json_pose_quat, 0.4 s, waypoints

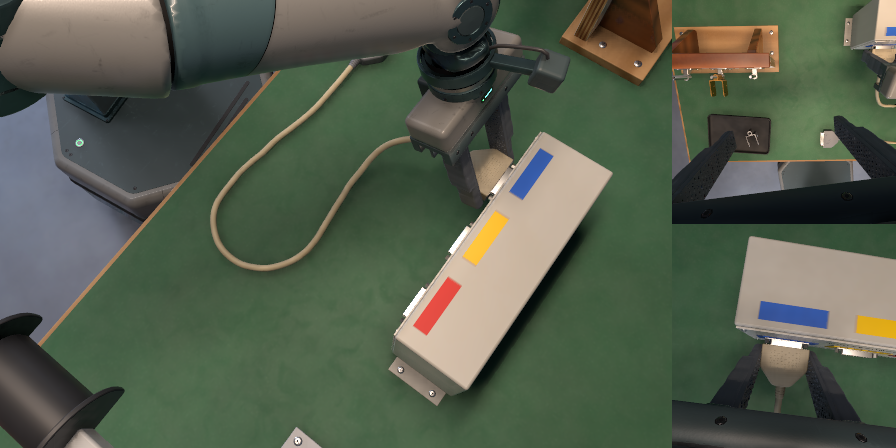R 805 -109 63, 34 -4 -94, -13 -99 0, 54. L 730 135 287, 0 0 -100, 0 -100 0, 128. Camera 829 -409 715, -21 24 -95, 87 49 -7
{"right": {"position": [0.805, -0.109, 0.063], "rotation": [0.011, 0.983, -0.065, 0.173], "gripper": 0.054}, "left": {"position": [0.730, 0.135, 0.287], "rotation": [0.001, -1.000, -0.001, 0.001], "gripper": 0.128}}

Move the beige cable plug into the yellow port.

{"right": {"position": [0.799, -0.107, 0.064], "rotation": [0.011, 0.983, -0.065, 0.171], "gripper": 0.044}}
